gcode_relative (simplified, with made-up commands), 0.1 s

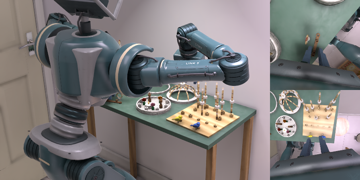R 351 -225 208, 22 6 -97, 26 -97 0, 27. L 307 193 34, 0 0 -100, -94 -34 0, 23. Base. Camera -906 -1119 864, 66 63 -41, 68 -73 -4

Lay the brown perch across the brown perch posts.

T2 G91 G1 X0.0 Y0.0 Z-3.5
